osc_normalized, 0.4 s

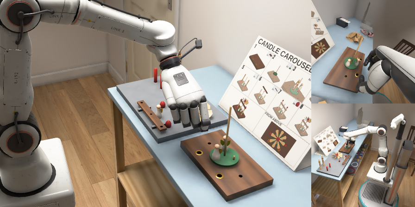R 577 -111 935, 20 -7 -98, -3 -100 7, 24, tips 24 35 155, 24 99 157, 9 62 105, -14 57 94, -30 55 84. Base. Camera 129 -967 1609, 29 80 -53, 94 -34 0

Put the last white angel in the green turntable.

[-0.056, 0.252, -0.023, 0.019, 0.048, -0.440, 0.65, 0.000, 0.000, 0.000, 0.000, 0.000, 0.000, 0.000, 0.000, 0.000, 0.000, 0.000, 0.000, 0.000, 0.000, 0.000, 0.000, 0.000, 0.000]
